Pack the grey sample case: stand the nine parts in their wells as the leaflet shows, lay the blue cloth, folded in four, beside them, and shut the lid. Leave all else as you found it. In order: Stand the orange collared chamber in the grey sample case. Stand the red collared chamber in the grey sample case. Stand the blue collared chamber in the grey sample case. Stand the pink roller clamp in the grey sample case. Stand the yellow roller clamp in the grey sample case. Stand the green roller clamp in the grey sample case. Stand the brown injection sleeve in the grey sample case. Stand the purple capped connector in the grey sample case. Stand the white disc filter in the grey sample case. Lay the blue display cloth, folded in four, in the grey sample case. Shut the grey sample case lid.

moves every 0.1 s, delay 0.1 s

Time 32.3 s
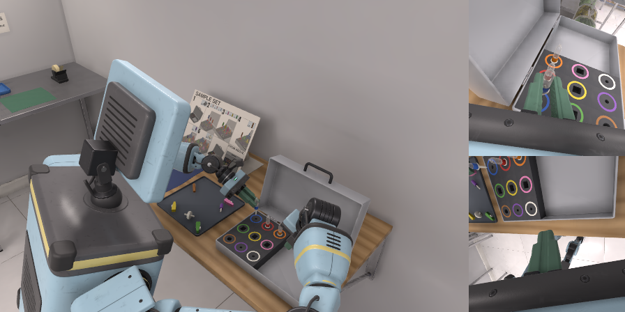C533 R539699441476589538568543441000e531660346 L521722512575547454448500415012e404688551

hold
hold
L500502501
L500503501499500500500
L501505501
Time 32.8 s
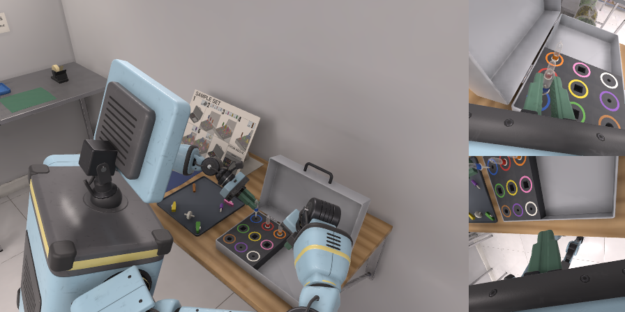C533 R539699440476589538568544442000e531660346 L521724512575547454448500415012e404689551

L501506501
L500506500
L500506500
L500506500
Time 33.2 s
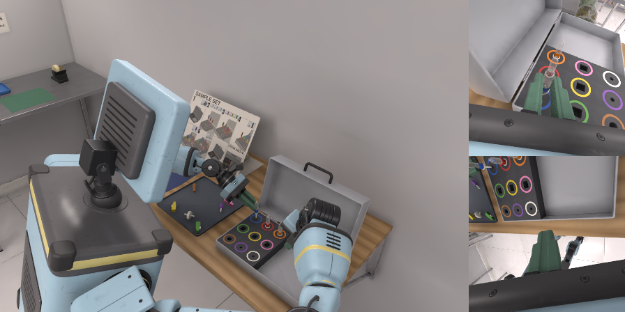C533 R539699441476589538568544441000e531660346 L521726512575547453448499415012e404690550

L500505500
L500505500
L500506500
L500506500
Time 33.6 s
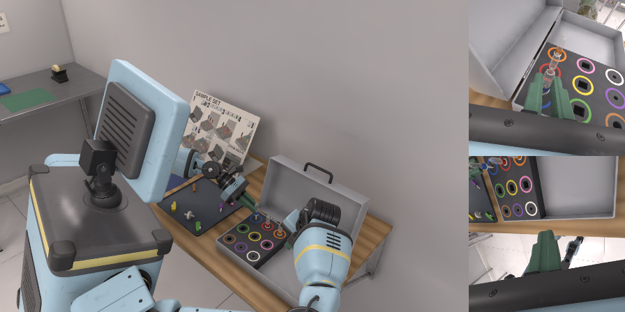C533 R539699441476589538568543441000e531660346 L521728512575547454448499415012e404692550

L500505500
L500505500
L500506500
L500506500
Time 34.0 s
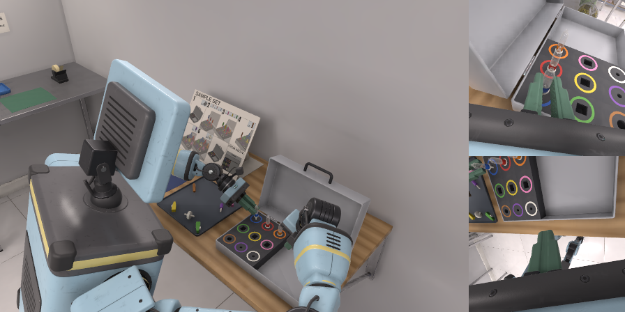C533 R539699441476589538568543441000e531660346 L521731512575547454448499415012e404693549

L499506500
L499506500
L500505500e501499500
hold
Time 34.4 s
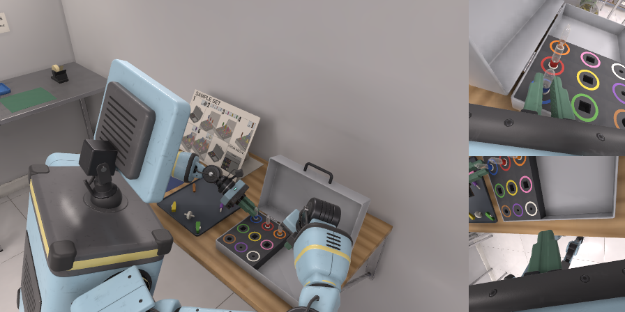C533 R539699441476589538568544441000e531660346 L521734512575547454448499415012e404695549

hold
L500500499500500500519
hold
hold
